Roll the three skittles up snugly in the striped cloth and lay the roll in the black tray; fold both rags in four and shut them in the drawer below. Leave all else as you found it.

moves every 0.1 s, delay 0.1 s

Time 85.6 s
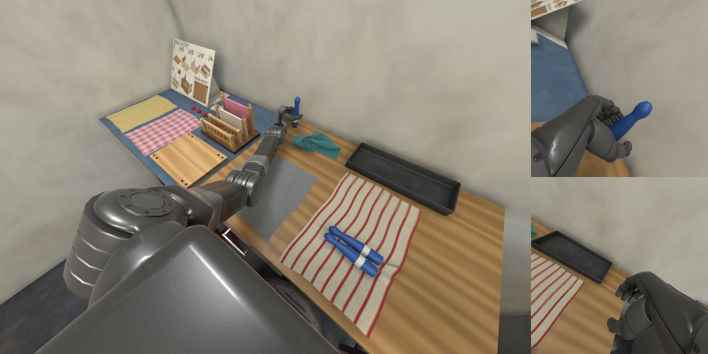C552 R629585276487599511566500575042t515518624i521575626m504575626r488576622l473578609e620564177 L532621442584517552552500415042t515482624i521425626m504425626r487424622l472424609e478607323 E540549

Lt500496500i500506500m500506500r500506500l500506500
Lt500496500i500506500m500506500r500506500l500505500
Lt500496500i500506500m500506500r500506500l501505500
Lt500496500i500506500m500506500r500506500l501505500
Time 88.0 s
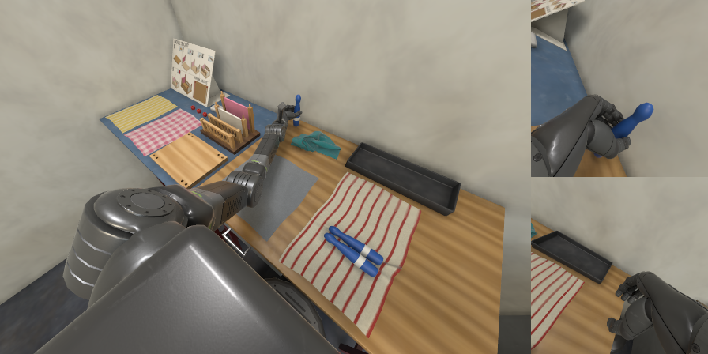C552 R629585276487599511566500575042t515518624i521575626m504575626r488576622l473578609e620564177 L532618442584517552552500415020t516474625i521439626m504438626r487438621l472443609e479607323 E540549

L496491496
L493483493
L489475488
L487473485500500501500e490514488
L488476481501503505500e481514490
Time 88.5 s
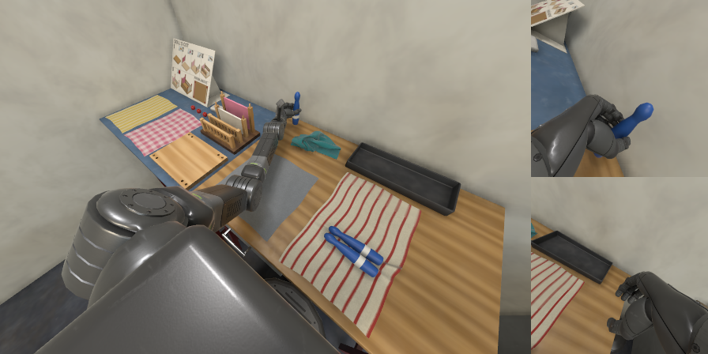C552 R629585276487599511566500575042t515518624i521575626m504575626r488576622l473578609e620564177 L530613439584517552552500415020t516474625i521439626m504438626r487438621l472443609e478610320 E540549

L491484479501506510500
L496489474502509513500
L501491471502510514500
L505492467502510514500
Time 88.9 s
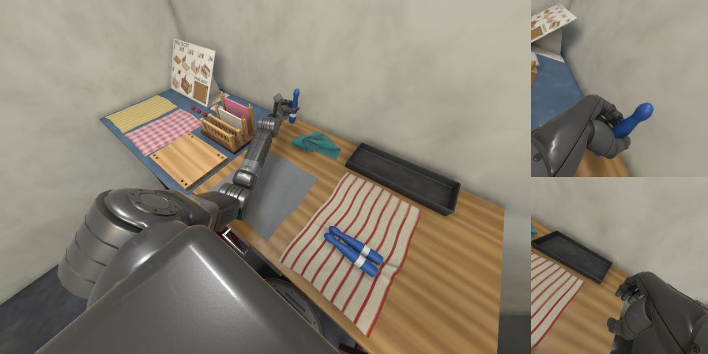C552 R629585276487599511566500575042t515518624i521575626m504575626r488576622l473578609e621564177 L527607432584526547547506412020t516474625i521439626m504438626r487438621l472443609e470615317 E540549

L507492464502509514500
L510493462502509514500
L512493461502509513500
L514495462501509513500
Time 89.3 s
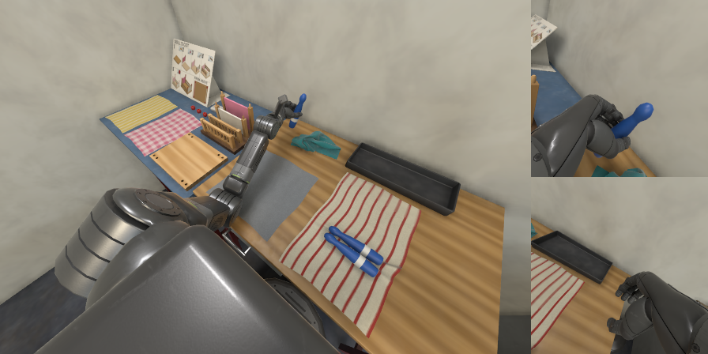C552 R629585276487599511566500575042t515518624i521575626m504575626r488576622l473578609e621564177 L530604418583541538534516407020t516474625i521439626m504438626r487438621l472443609e461619313 E540549

L515495462502509513500
L515495464502509514500e488500501
L516496465502509514500
L515497467501509514500
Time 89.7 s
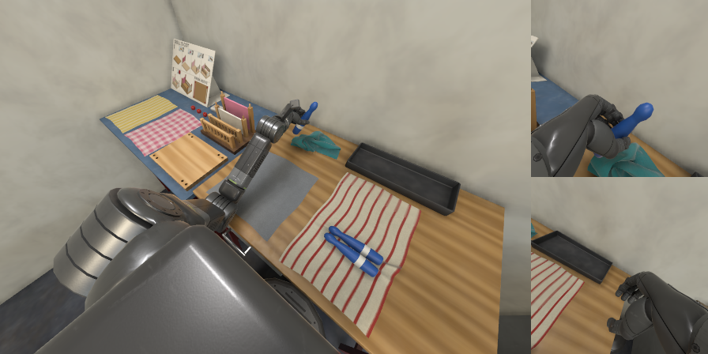C552 R629585276487599511566500575042t515518624i521575626m504575626r488576622l473578609e621564177 L535603403579554529519523405020t516474625i521439626m504438626r487438621l472443609e457620312 E540549

L515498469501509514500
L515497471501509514500
L516498471502510513500
L516499471502510513500
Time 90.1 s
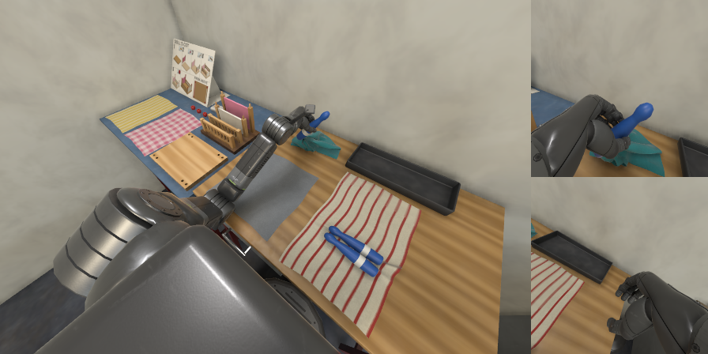C552 R629585276487599511566500575042t515518624i521575626m504575626r488576622l473578609e621564177 L541603391570568522504527404020t516474625i521439626m504438626r487438621l472443609e456619313 E540549

L516500472502509514500
L516500472501509514500
L516501472501509514500
L517501472501509514500
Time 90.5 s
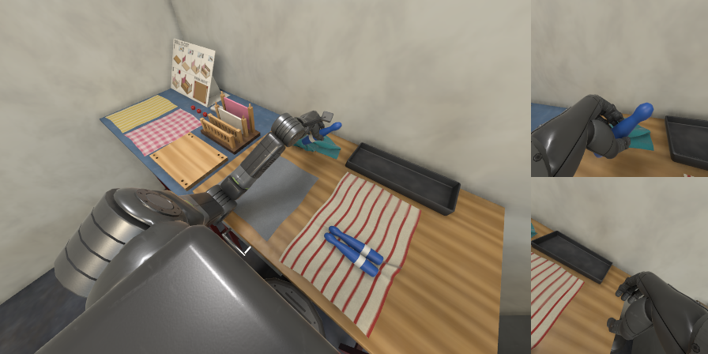C552 R629585276487599511566500575042t515518624i521575626m504575626r488576622l473578609e621564177 L547604380559579516487529405020t516474625i521439626m504438626r487438621l472443609e458617316 E540549

L518502472502509514500
L518502472502509513500
L519503472502509513500e516492508
L519503471501509513500
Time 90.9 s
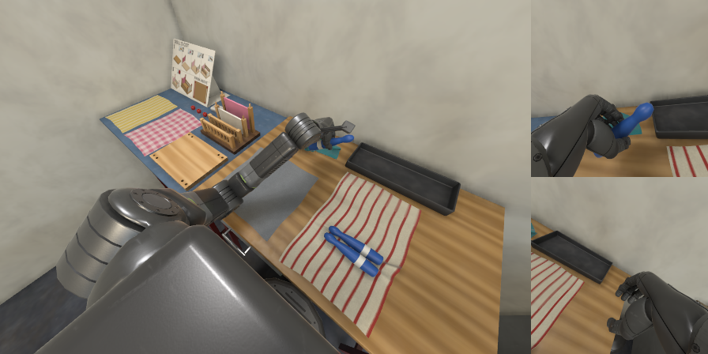C552 R629585276487599511566500575042t515518624i521575626m504575626r488576622l473578609e621564177 L554606369544589512470527408020t516474625i521439626m504438626r487438621l472443609e463615319 E540549

L520503470501509514500
L520504470501509514500
L521504469502509514500
L522505469502509513500
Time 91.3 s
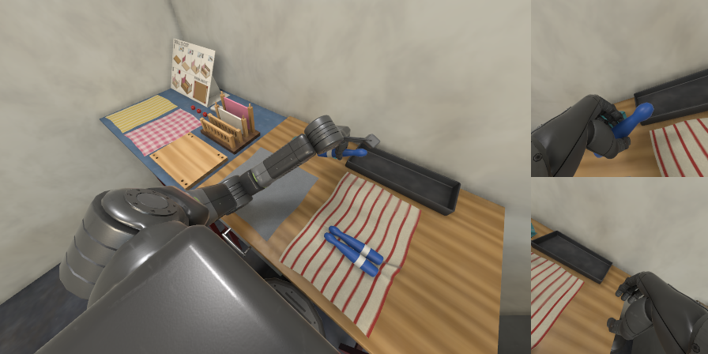C552 R629585276487599511566500575042t515518624i521575626m504575626r488576622l473578609e620564177 L561608357529595509455522413020t516474625i521439626m504438626r487438621l472443609e471611321 E540549

L523505467502509513500
L524507466501509513500e529488500
L525508465501509514500e528481506
L526510465502509514500e527476510
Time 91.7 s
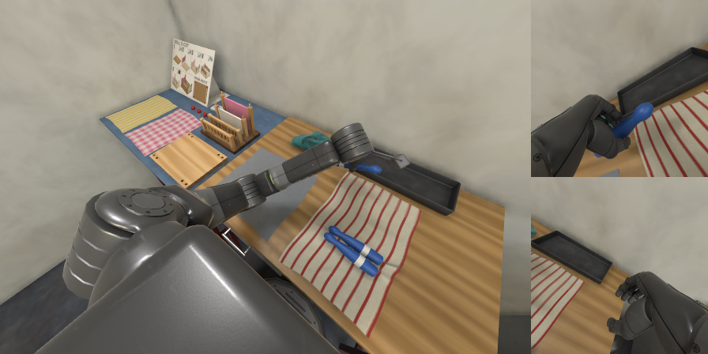C552 R629585276487599511566500575042t515518624i521575626m504575626r488576622l473578609e620564177 L569611345512599509442515420020t516474625i521439626m504438626r487438621l472443609e482608320 E540549

L526512465502508513500e530478504
L524512467501507512500e531485495
L521510471501507510500
L515507478501505508500t499483495m500505498r501503499
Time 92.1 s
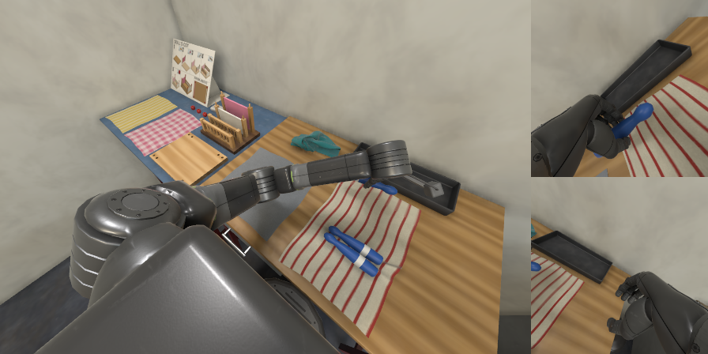C552 R629585276487599511566500575042t515518624i521575626m504575626r488576622l473578609e620564177 L579615332495599511432505427020t516474625i521439626m504438626r487438621l472443609e493601322 E540549

L510504485501504505500
L504501492
hold
L499499500
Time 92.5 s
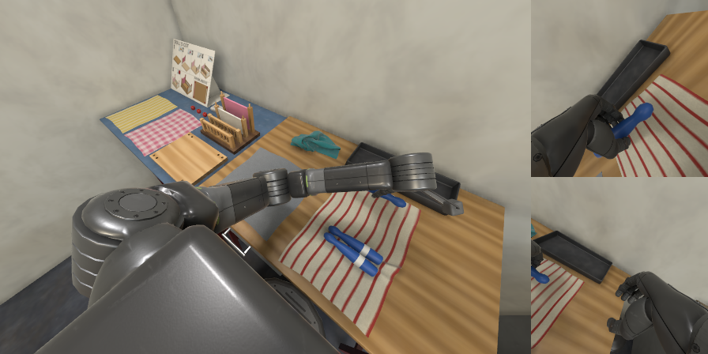C552 R628585276487599511566500575042t515518624i521575626m504575626r488576622l473578609e620564178 L583618325488598513428500431020t516474625i521439626m504438626r488438621l472443609e499599319 E540549

hold
hold
B496500500
B486499500
L497498499500500500500 B471497500
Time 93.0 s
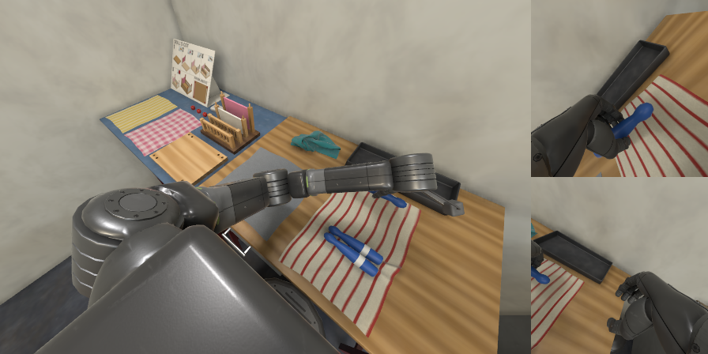C552 R628585276487599511566500575042t515518624i521575626m504575626r488576622l473578609e620564177 L583618325488598513428500431020t516474624i521439626m504438626r488438621l472443609e499599318 E540549

L496496497 B457496500
B446495500
B440495499
B439495499
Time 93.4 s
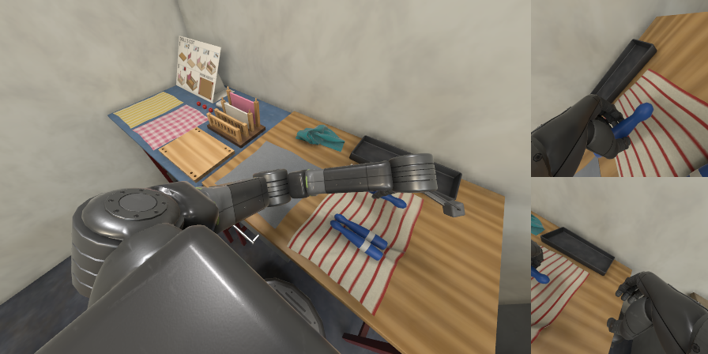C552 R628585275487599511566500575042t515518624i521575626m504575626r488576622l473578609e619563175 L582618324488598513428500431020t516474624i521439626m504438626r488438621l472443609e498599317 E540549

B444495500
B453496500
B466497500
B481499500
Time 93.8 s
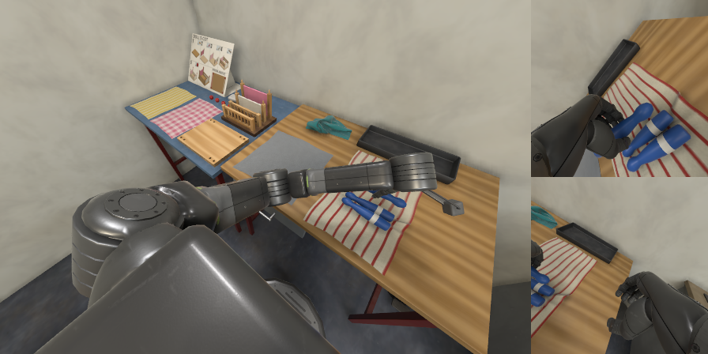C551 R629585276487599512566500575042t515518624i521575626m504575626r488576622l473578609e621564179 L584617326488598513428501431020t516474624i521439626m504438626r488438621l472443609e500599320 E540549

hold
hold
hold
hold
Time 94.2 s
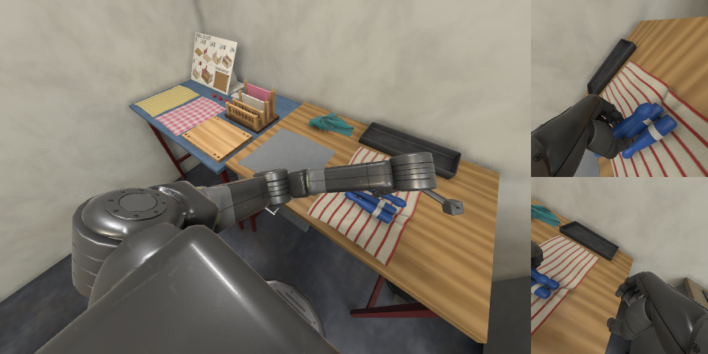C552 R629585276487599511566500575042t515518624i521575626m504575626r488576622l473578609e621564178 L584618326488598513428500431020t516474624i521439626m504438626r488438621l472443609e499599319 E540549

hold
L497497497
hold
hold
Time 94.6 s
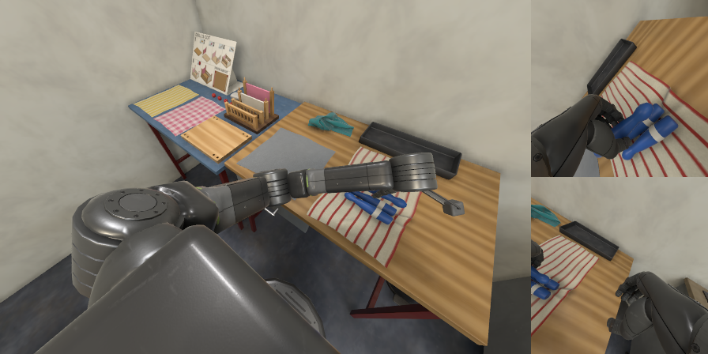C552 R628585276487599511566500575042t515518624i521575626m504575626r488576622l473578609e620564177 L583618325488598513428500431020t516474624i521439626m504438626r488438621l472443609e499599319 E540549

hold
hold
hold
L498501500
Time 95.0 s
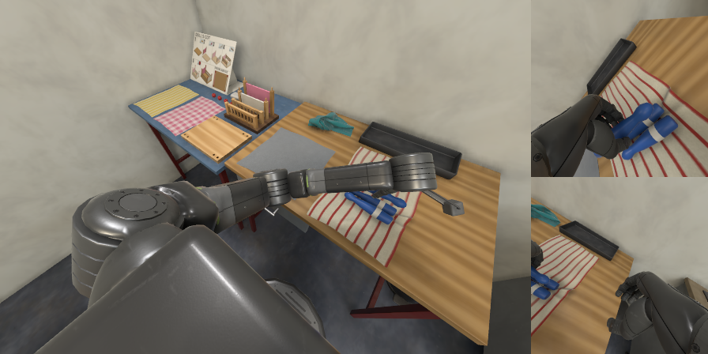C552 R629585276487599511566500575042t515518624i521575626m504575626r488576622l473578609e620564177 L583618325488598513428500431020t516474624i521439626m504438626r488438621l472443609e499599318 E540549

L498504501
L499509501500499500500
L499511502
L499513501500498500500
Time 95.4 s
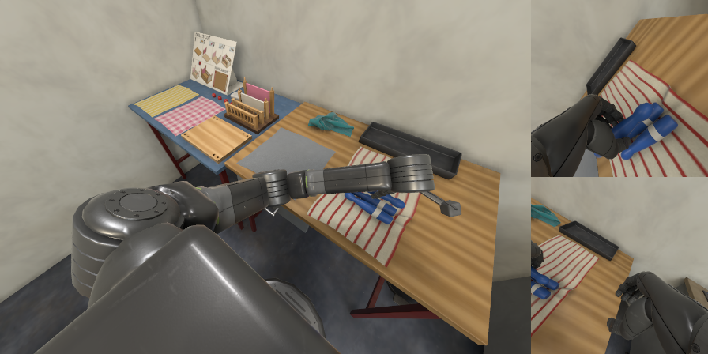C552 R629585276487599511566500575042t515518624i521575626m504575626r488576622l473578609e620564177 L583620326488598513428500431020t516474624i521439626m504438626r488438621l472443609e498600318 E540549

L498514502
L498513502
L498511502500499499500
L499508501
